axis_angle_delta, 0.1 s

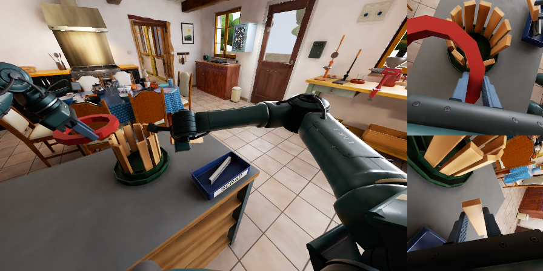R 555 -90 177, 72 0 -70, 69 -9 71, 31. L 603 189 234, 16 -40 -90, -92 -38 0, 26. Base. Camera 113 -31 489, 78 -29 -56, -35 -94 0

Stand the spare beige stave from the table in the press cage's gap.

right position: -0.6 1.9 0.5; rotation: 0.67 -0.20 -0.72 9.4; gripper: 0.0
left position: 0.0 0.0 0.2; rotation: 0.24 -0.97 0.01 0.6; gripper: 0.0
base: 0.0 0.0 0.0
